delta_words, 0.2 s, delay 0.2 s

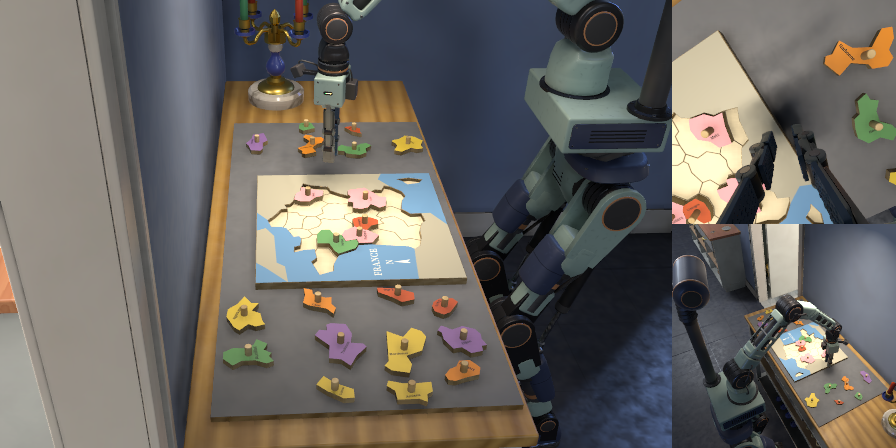R 10 764 1445, 0 100 0, 19 0 98, 24. Base. Camera 1650, 2 55 83, 100 -3 0

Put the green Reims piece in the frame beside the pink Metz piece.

R right 43 away 91 ccw 8 B500500500
